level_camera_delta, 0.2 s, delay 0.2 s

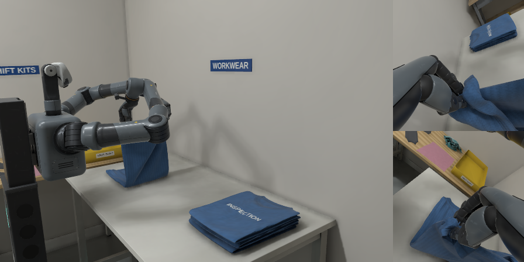R -351 292 1557, 3 100 -4, -56 5 83, 3, tips 16 34 123, 24 54 124, 6 52 126, -13 49 122. L -188 290 1679, 6 99 -9, -87 10 49, 1, tips 16 -34 125, 24 -52 125, 6 -52 125, -13 -49 122. Base. Camera 1405, -1 20 98, 100 3 0

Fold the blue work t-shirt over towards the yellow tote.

R461563556495500496497t505530487i499484493m500489495r500498500 L460563556491500494499t504466485i498520491m500509495r500501499 B500500500
